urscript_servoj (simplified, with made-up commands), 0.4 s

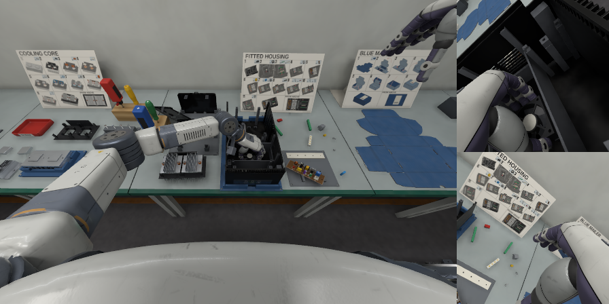R joints 0 119 21 106 -72 65 -154, 487 -391 451, 0 0 -100, 100 0 0, 96, tips 15 -12 123, 21 106 124, 4 106 125, -13 107 122, -28 104 102. L joints 65 15 -85 81 85 -51 -31, 504 -95 40, 0 0 -100, 0 100 0, 54, tips 15 -12 124, 21 -81 125, 5 -82 126, -12 -82 122, -27 -77 109. Torso joints 679. Base. Head 0 54. Camera 123 0 615, 58 0 -81, 0 -100 0
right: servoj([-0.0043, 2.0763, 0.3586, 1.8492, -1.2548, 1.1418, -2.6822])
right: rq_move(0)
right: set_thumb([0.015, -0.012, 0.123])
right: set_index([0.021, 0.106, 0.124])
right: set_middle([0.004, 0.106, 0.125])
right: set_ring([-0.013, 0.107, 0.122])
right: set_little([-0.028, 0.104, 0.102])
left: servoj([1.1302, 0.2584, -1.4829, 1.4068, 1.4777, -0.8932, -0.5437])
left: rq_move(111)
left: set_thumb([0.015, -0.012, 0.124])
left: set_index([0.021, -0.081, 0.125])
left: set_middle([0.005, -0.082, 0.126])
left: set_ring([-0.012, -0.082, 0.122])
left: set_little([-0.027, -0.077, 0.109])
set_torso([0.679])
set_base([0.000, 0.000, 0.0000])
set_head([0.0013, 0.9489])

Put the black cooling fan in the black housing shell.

right: servoj([-0.0033, 2.0757, 0.3581, 1.8496, -1.2551, 1.1422, -2.6822])
left: servoj([1.1281, 0.2554, -1.4844, 1.4045, 1.4745, -0.8914, -0.5414])
left: rq_move(149)
left: set_thumb([0.016, -0.042, 0.118])
left: set_index([0.021, -0.064, 0.123])
left: set_middle([0.004, -0.072, 0.123])
left: set_ring([-0.012, -0.077, 0.121])
left: set_little([-0.027, -0.078, 0.109])
set_head([0.0007, 0.9477])
